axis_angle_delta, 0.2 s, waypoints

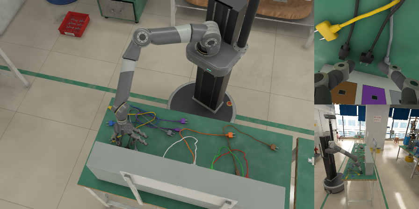R 762 -74 839, 29 24 -93, -67 74 -2, 46, tips 0 -36 176, 30 125 157, 0 34 178, -30 124 157. Base. Camera 1091 554 2471, -35 -35 -87, -64 77 -5

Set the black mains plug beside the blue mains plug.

position: 0.0 0.2 -0.8; rotation: 0.02 -0.37 0.93 1.6; gripper: 4.6; thumb: 0.0 0.0 0.0; index: 0.0 0.0 0.0; middle: 0.0 0.0 0.0; ring: 0.0 -0.1 0.1
base: 0.0 0.0 0.0
